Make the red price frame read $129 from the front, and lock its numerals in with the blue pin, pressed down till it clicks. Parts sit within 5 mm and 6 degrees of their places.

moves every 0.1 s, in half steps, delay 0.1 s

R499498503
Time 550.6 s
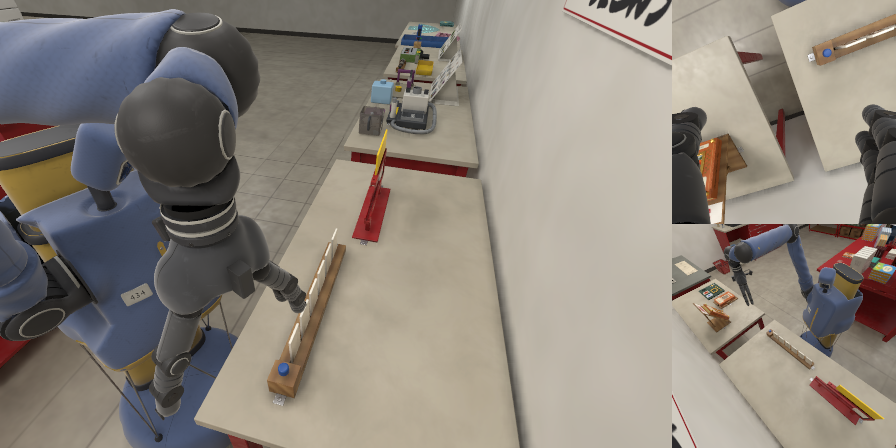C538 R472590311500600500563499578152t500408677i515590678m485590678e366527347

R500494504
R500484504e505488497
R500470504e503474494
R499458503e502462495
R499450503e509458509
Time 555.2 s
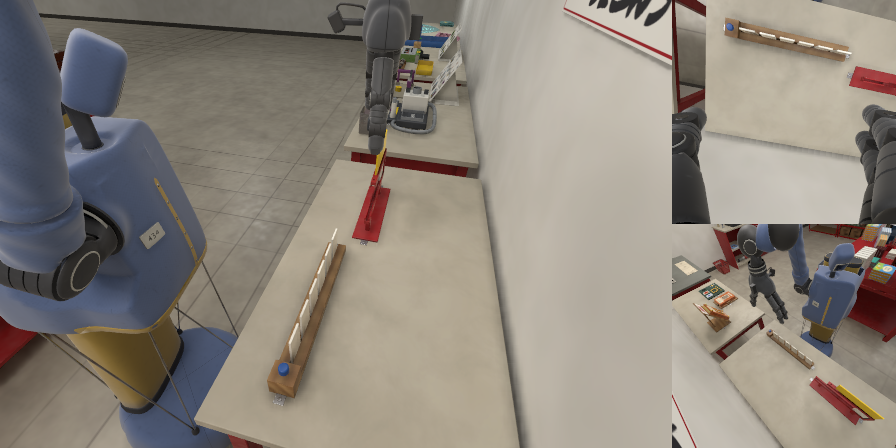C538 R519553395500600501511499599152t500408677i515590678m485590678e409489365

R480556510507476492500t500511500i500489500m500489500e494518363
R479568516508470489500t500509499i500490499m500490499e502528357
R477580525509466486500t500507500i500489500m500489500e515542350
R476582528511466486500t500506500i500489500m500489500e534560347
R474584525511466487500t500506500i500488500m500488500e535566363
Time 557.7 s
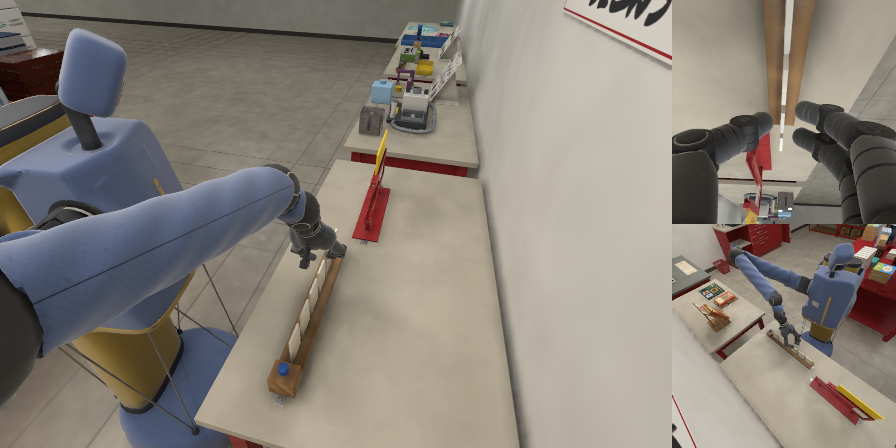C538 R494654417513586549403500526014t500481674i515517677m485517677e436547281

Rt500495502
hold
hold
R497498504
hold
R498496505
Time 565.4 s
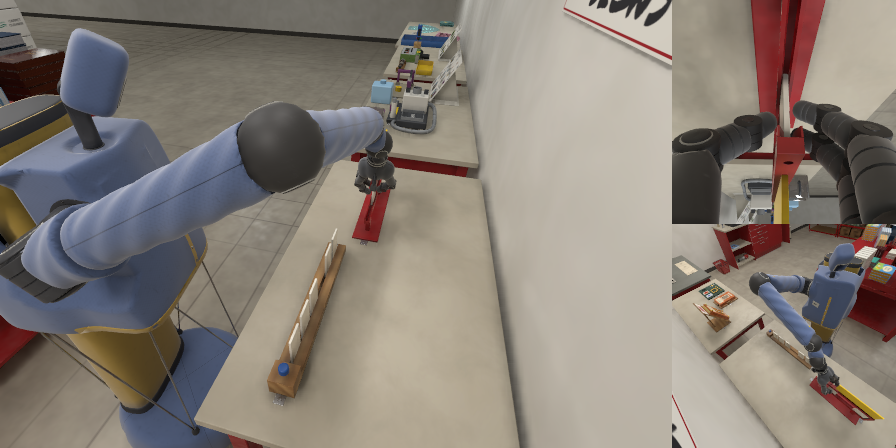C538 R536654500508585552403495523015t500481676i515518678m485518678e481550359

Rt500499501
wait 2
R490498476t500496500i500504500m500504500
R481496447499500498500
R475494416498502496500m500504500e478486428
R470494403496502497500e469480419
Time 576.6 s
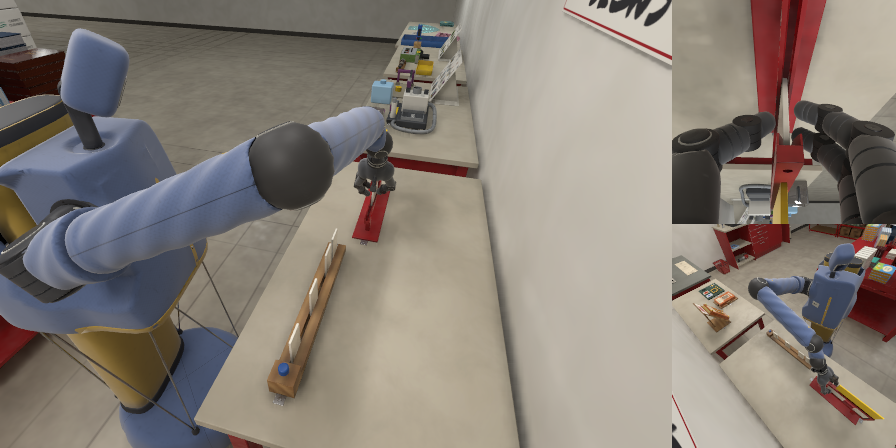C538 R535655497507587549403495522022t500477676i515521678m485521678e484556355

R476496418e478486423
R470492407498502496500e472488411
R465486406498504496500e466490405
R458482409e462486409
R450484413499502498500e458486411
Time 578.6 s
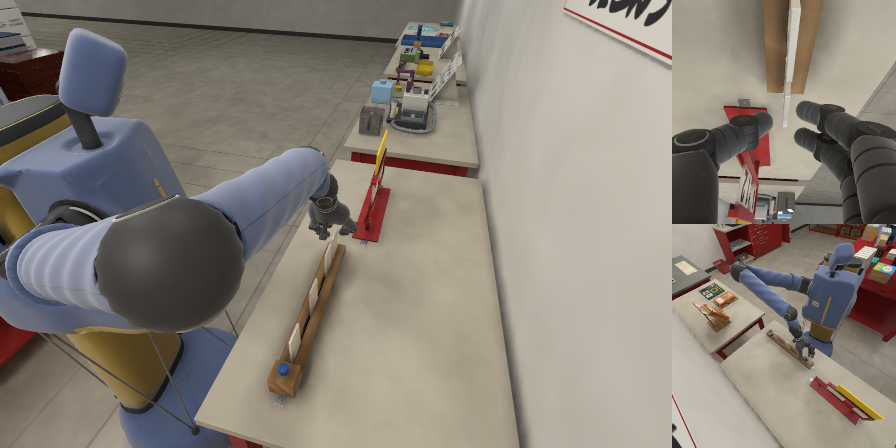C538 R503664449513587548403500526018t500479676i515519678m485520677e465555307

R496552497t500503501i500495500m500496501e516528501
R496536502t500504500i500495500m500496500
R496520502t500504500i500495500m500495500
R498506501t500505500i500495500m500495500
Ri500495500m500495500
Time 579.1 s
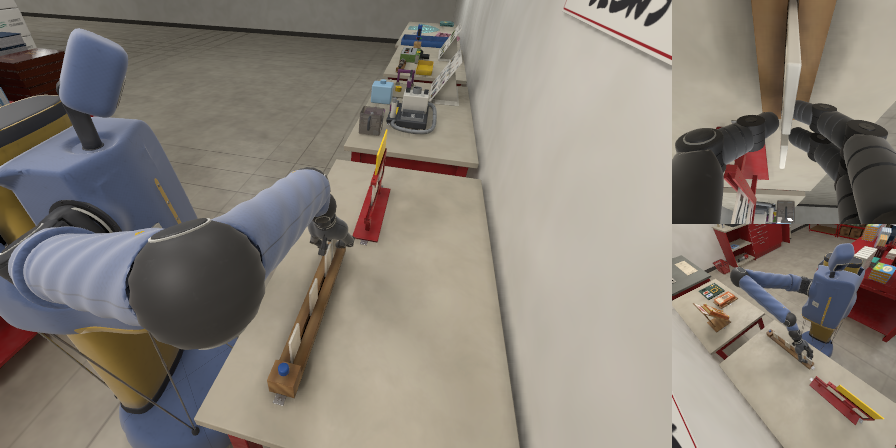C538 R502673448513587548403500526007t500485676i515513678m485514678e468559307

Rt500504500i500495500m500495500
R499494503t500499500i500500499m500495500
R499476503t500505498i500495498m500496499
R499454503t500516493i500487495m500490495
R499432503t500525487i500481491m500484491e474466493
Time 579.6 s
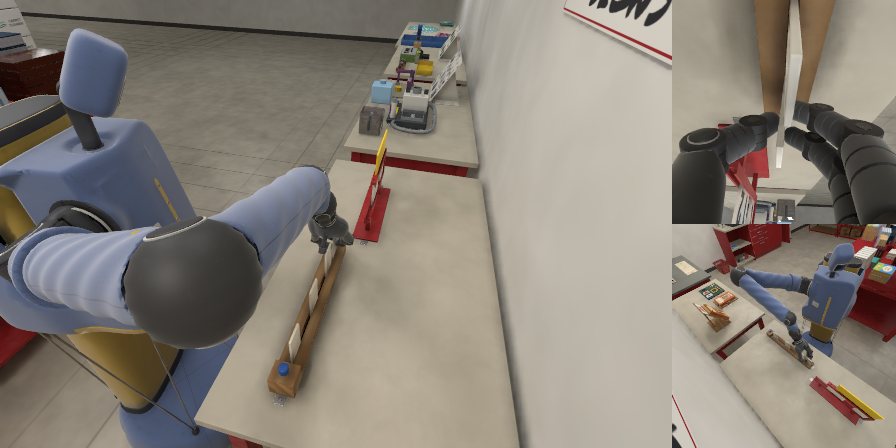C538 R503668448513587548403500526002t500486676i515510678m485510678e466557307

R505420504t500526486i500479490m500481490e471458497
R524420512e479464504
R546436519e495478516
R562454533e513488534
R570466549e527494551
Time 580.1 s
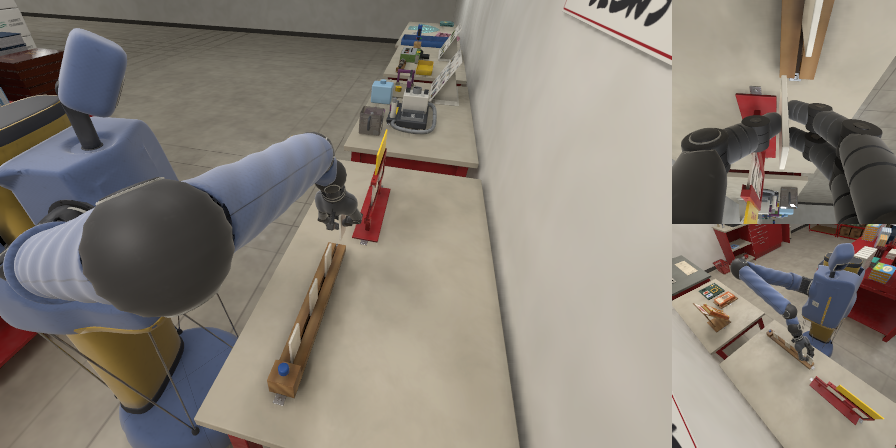C538 R511651452513587548403500526000t500488676i515510678m485510678e463548310

R565484565e539502566
R558496573500500500500e542508573
R550502571e539510567
R540502560
R527500544
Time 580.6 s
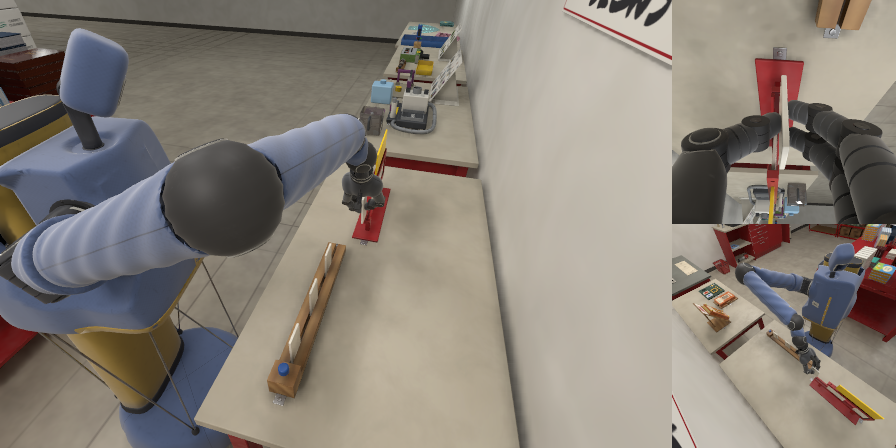C538 R527649469512587548403499525000t500488676i515510678m485510678e472549329

R520500530
R509500518
hold
hold
R498498501
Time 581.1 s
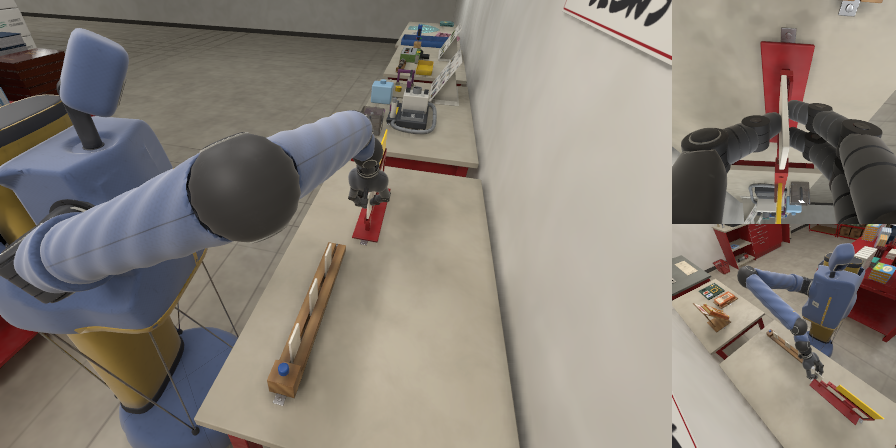C538 R529649473512587548403500526000t500488676i515510678m485510678e475549333

R499498503
R501504511502496504500
R500510518503494510500
R502514521
R501512520
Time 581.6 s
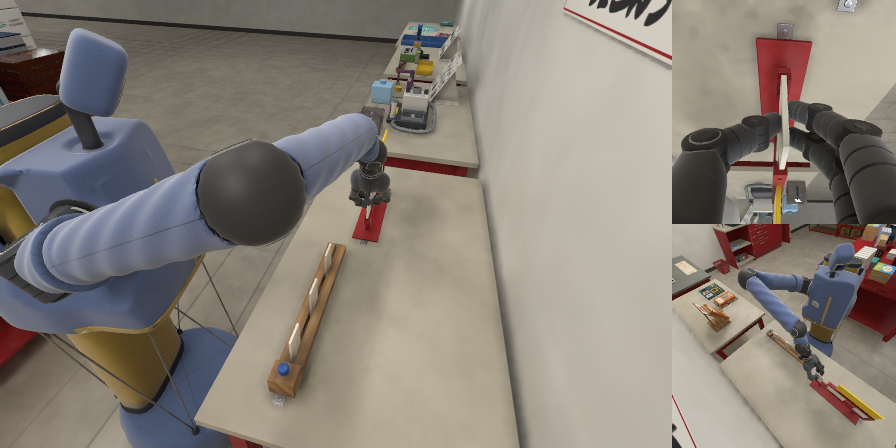C538 R530652476507587550403495523000t500488676i515510678m485510678e477553335

R501512520
R502510517
R502510517
R501510515e507506514
R501506511
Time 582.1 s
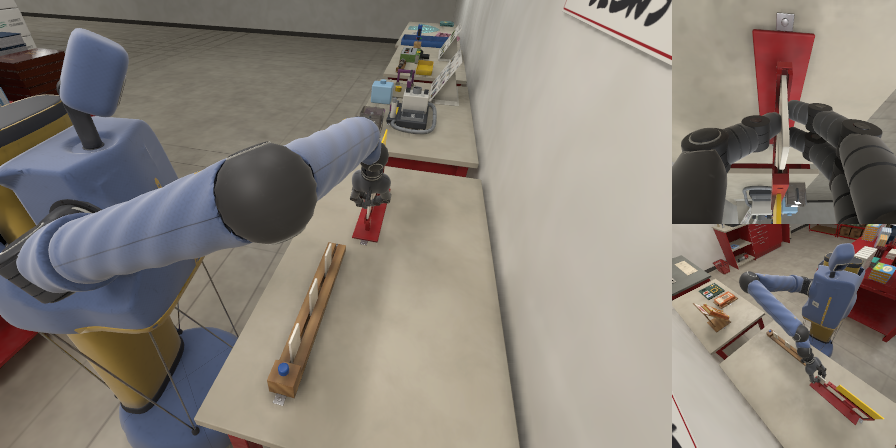C538 R531655480507586550403495523000t500488676i515510678m485510677e479554339

hold
hold
hold
R501502515
R504502529
R511502546
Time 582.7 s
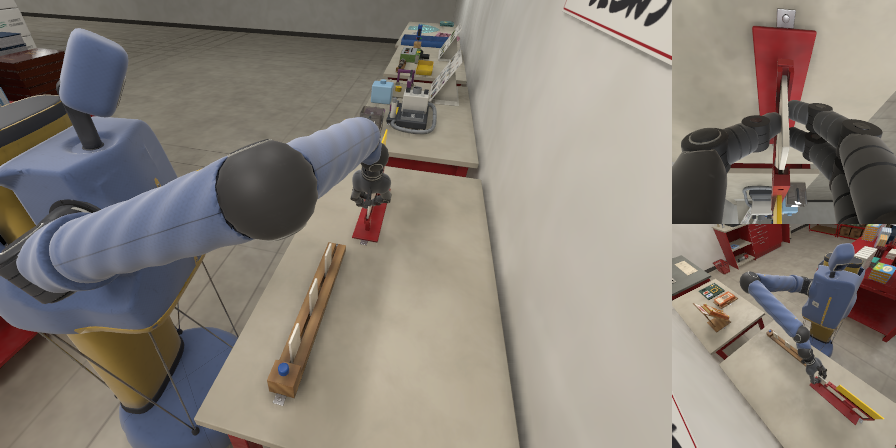C538 R531655482507586550403495523000t500488676i515510678m485510677e480555342

R513502556
R514500562e517506559
R514500562e515506560
R512500554e513508552
R509500543e511510539
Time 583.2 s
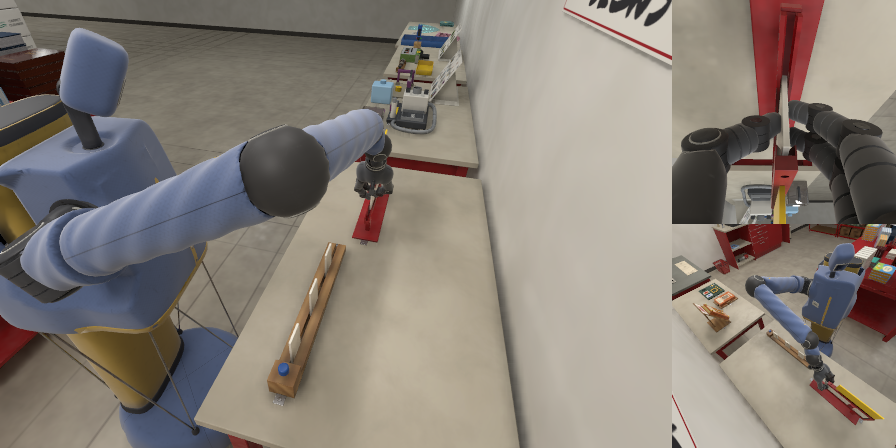C538 R535655496507587550403495523000t500488676i515510678m485510677e484555356

R507500530e508508528
R505500522t500518491i500484492m500485493
R501500515t500506498i500494498m500495498
Rt500499500i500501500m500501500
Rt500498500i500502500m500502500
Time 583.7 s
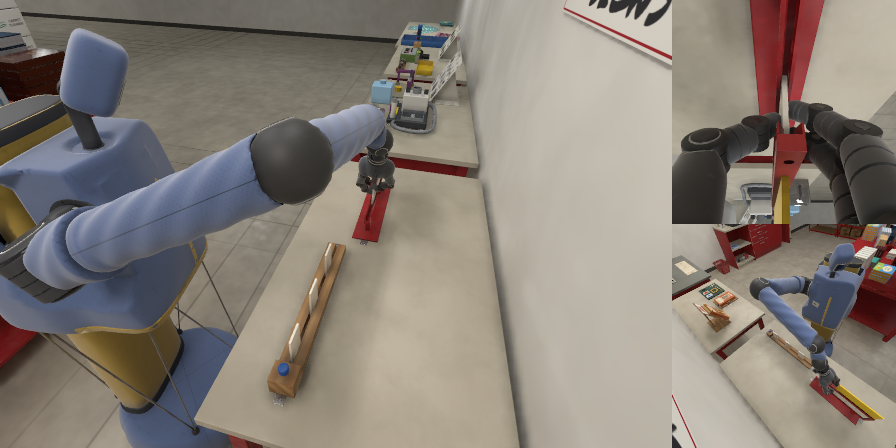C538 R537655501507587550403495523001t500488676i515511678m485511678e484556360

Rt500497500i500503500m500503500
Rt500496500i500503500m500503500
Rt500494500i500506500m500505500
Rt500496500
R498498501i500503500
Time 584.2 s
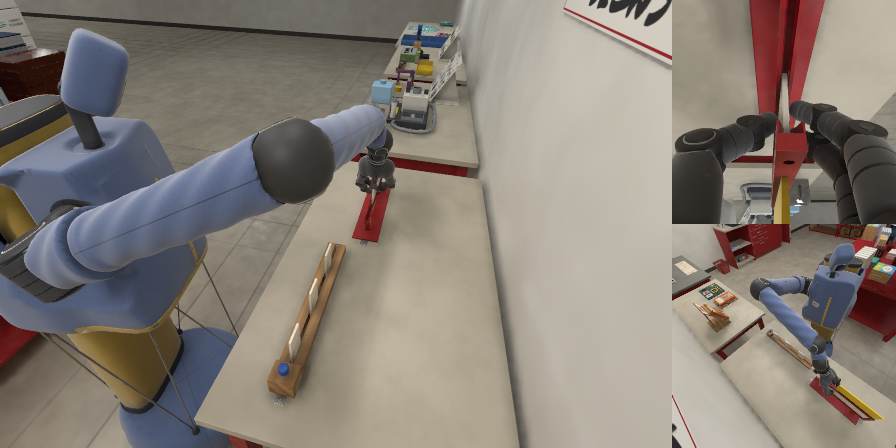C538 R537655502507586550403495523013t500481676i515516678m485516678e484556360

hold
hold
Rt500500501
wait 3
R491498478t500496500i500504500m500504500
R484496452m500505500
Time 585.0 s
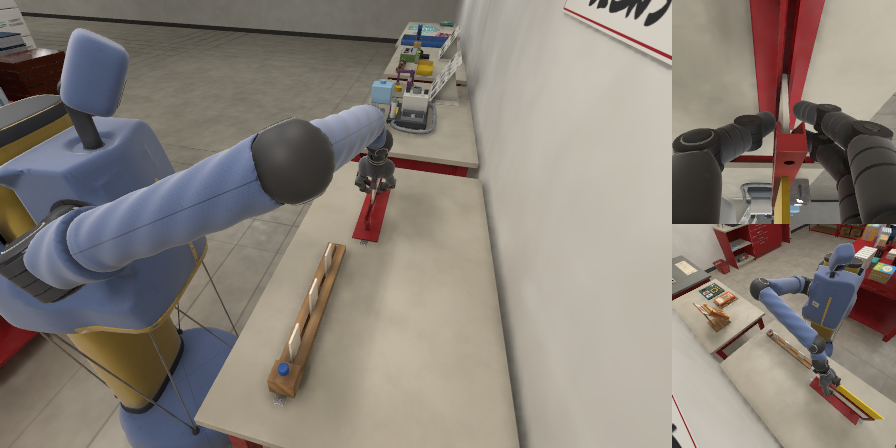C538 R537655502507586550403495523016t500480677i515518678m485518678e484556358

R477494424499502498500m500504500
R472494406498502496500e475488414
R466492400498502496500e467484407
R463486402e465486406
R459484404499502498500e460486410
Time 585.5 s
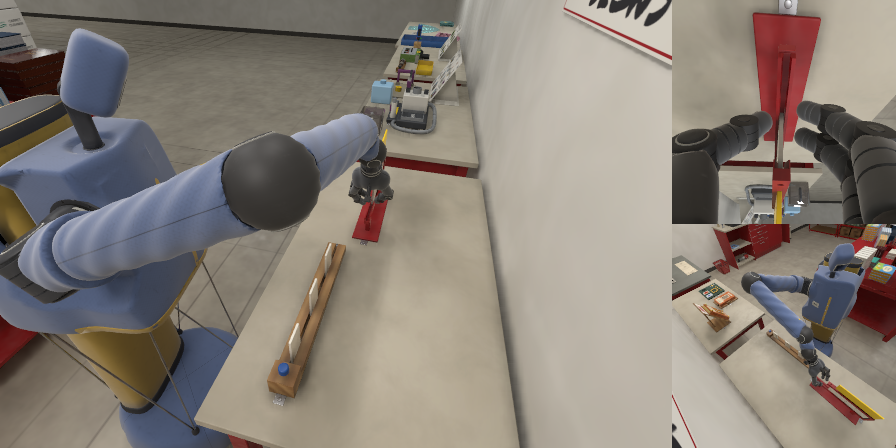C538 R530654479511586549403498525024t500476677i515522678m485523678e477552335

R457484405497502499500t500496500i500504500m500503500
R456486406496500500500t500492500i500508500m500508500
R457490408492498502500e455486426
R456496406490500503500i500505500e453484434
R456498406490500503500e451486435
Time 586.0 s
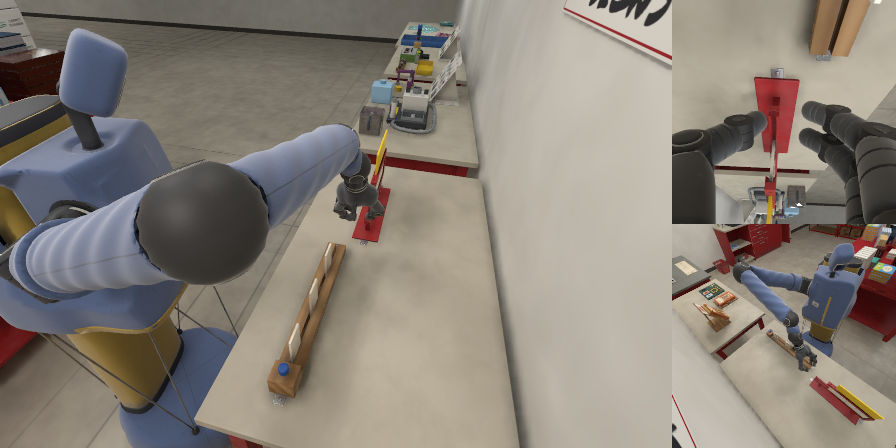C538 R519651452512588547403500526038t500469677i515529678m485529678e464548312

R456500406488498504500e450492434
R456498406488498504500e447492437
R456500406489500506500e445494434
R457498405490500503500e443494437
R456498406490500503500e441496438
